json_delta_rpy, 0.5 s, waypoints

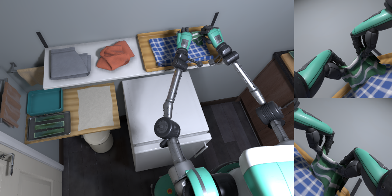R 793 -65 536, 82 25 -51, 45 25 86, 2, tips 16 34 125, 22 50 126, 4 52 125, -13 49 121, -28 49 109. L 794 24 533, 82 -27 -51, -44 27 -86, 2, tips 14 -38 124, 21 -52 126, 4 -59 125, -12 -58 121, -27 -51 109. Base. Camera 19 432 1360, 45 -13 -88, -19 -98 4

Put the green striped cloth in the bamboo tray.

{"right": {"position": {"x": -13.0, "y": -0.1, "z": -3.4}, "rotation": {"roll": -0.2, "pitch": 1.8, "yaw": 0.0}, "grip": 0.00, "thumb": {"thumb_x": 0.0, "thumb_y": 15.7, "thumb_z": -4.8}, "index": {"index_x": -1.5, "index_y": -8.9, "index_z": -3.3}, "middle": {"middle_x": 0.2, "middle_y": -3.1, "middle_z": -1.5}, "ring": {"ring_x": 0.1, "ring_y": -1.0, "ring_z": 0.4}, "little": {"little_x": 0.5, "little_y": 0.0, "little_z": -0.3}}, "left": {"position": {"x": -13.1, "y": -0.1, "z": -2.9}, "rotation": {"roll": 0.1, "pitch": 1.8, "yaw": 0.1}, "grip": 0.00, "thumb": {"thumb_x": 2.3, "thumb_y": -11.4, "thumb_z": -3.8}, "index": {"index_x": -0.8, "index_y": 9.2, "index_z": -3.3}, "middle": {"middle_x": 0.0, "middle_y": 0.8, "middle_z": -0.3}, "ring": {"ring_x": 0.0, "ring_y": 0.2, "ring_z": -0.1}, "little": {"little_x": 0.1, "little_y": 0.0, "little_z": 0.0}}, "base": {"forward": -0.1, "left": -0.2, "turn_left": 0.0}}
